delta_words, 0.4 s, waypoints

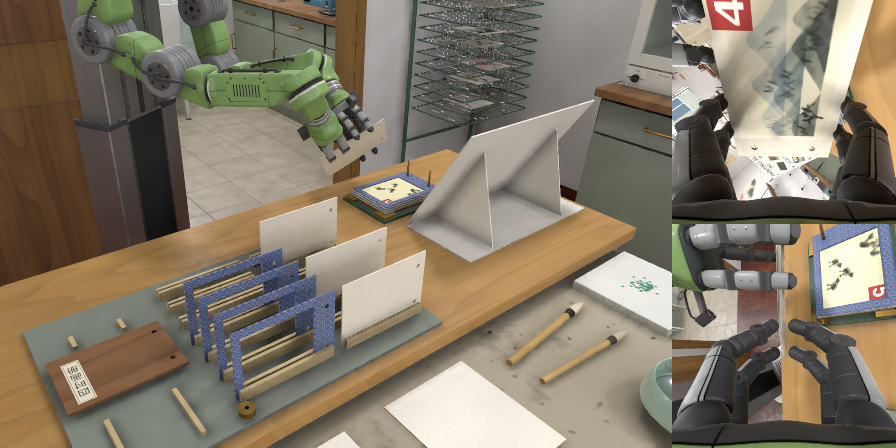R 0 498 1260, 21 73 65, 53 48 -70, 10, tips 18 -13 147, 18 13 147, -18 13 147, -18 -13 146. L 81 516 1341, 51 56 -65, 15 69 71, 119, tips 19 68 148, 18 -67 147, -18 -67 147, -18 68 148. Base. Camera 651, 1 49 87, 100 -2 0

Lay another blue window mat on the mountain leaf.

R left 48 up 10 near 124 tipnear 12 ccw 2 tipleft 1 open 3t500498500i500501500m500502500r500499500 L right 28 down 18 near 23 tipaway 13 ccw 12 tipleft 18 close 15t500481504i500530504m500529504r500471504 B500500500
